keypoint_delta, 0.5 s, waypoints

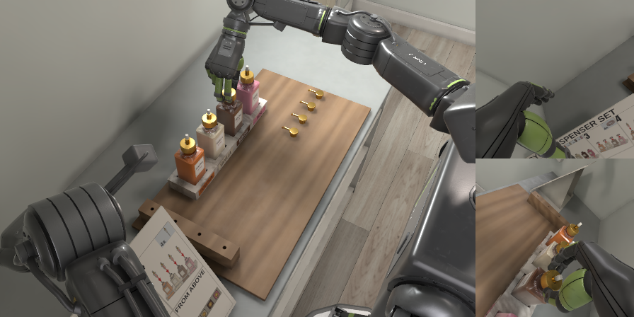R -24 752 816, -1 100 0, -41 -1 -91, 28, tips 15 26 124, 24 68 125, 6 71 125, -10 43 56, -22 42 51. L -216 509 244, 0 100 0, 86 0 -51, 96, tips 15 12 123, 21 -106 124, 4 -106 125, -13 -107 122, -28 -104 102. Base. Camera 920, -1 78 63, 100 1 0

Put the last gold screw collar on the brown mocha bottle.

R498500501495500487507500513t500512497i500495499m500494498r500500500l501499500 L500500499499501500499500500t500500500 B500500500
